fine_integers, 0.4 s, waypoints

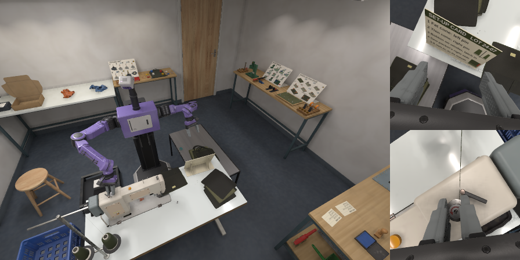R 646 -308 267, 39 -15 -91, -35 -94 0, 19. L 407 401 374, 41 11 -91, 26 -96 0, 80. Base. Camera 1410 -25 1359, -69 30 -66, 39 92 1
64594,-30820,26741,29454,-5382,6479,1931,40693,40149,37359,-29859,-3998,-6669,8000,0,0,0

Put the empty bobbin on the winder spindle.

64600,-30800,26563,29455,-5369,6487,3430,40714,40150,37349,-29895,-3870,-6659,8000,-32,0,9
